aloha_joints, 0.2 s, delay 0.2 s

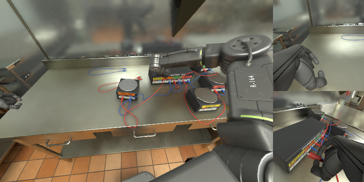R joints 115 47 -133 95 63 -80 155, 594 -373 157, 44 -2 -90, -7 -100 -1, 2, tips 16 28 90, 17 48 91, 5 37 53, -8 36 47, -18 35 43. L joints 112 80 -114 102 86 -38 56, 562 362 209, 20 -51 -84, -94 -34 -2, 10, tips 15 -24 90, 14 -56 92, 5 -36 62, -9 -34 55, -18 -33 50. Torso joints 786. Base. Head -20 45. Camera 130 -27 558, 66 -24 -71, -34 -94 0
[1.957, 1.395, -1.997, 1.787, 1.499, -0.665, 0.977, 0.12, 0.015, -0.024, 0.090, 0.014, -0.056, 0.092, 0.005, -0.036, 0.062, -0.009, -0.034, 0.055, -0.018, -0.033, 0.050, 2.013, 0.816, -2.317, 1.665, 1.101, -1.404, 2.700, 0.03, 0.016, 0.028, 0.090, 0.017, 0.048, 0.091, 0.005, 0.037, 0.053, -0.008, 0.036, 0.047, -0.018, 0.035, 0.043, 0.786, 0.000, 0.000, 0.000, -0.348, 0.784]

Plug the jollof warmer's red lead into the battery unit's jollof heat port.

[1.957, 1.395, -1.997, 1.786, 1.499, -0.664, 0.976, 0.13, 0.015, -0.024, 0.090, 0.014, -0.056, 0.092, 0.005, -0.036, 0.062, -0.009, -0.034, 0.055, -0.017, -0.033, 0.049, 1.763, 0.794, -2.325, 1.349, 1.088, -1.290, 2.763, 0.01, 0.017, 0.036, 0.087, 0.017, 0.040, 0.087, 0.005, 0.037, 0.053, -0.008, 0.036, 0.047, -0.018, 0.036, 0.043, 0.786, 0.000, 0.000, 0.000, -0.346, 0.784]
